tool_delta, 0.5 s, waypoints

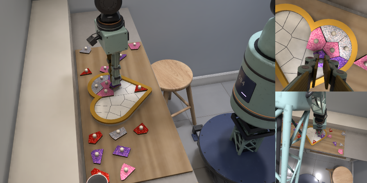R -96 713 812, 0 100 0, -39 0 92, 12. Base. Camera 783, -1 70 72, 100 1 0

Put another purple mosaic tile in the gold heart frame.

R501501515500500500488 B500500500
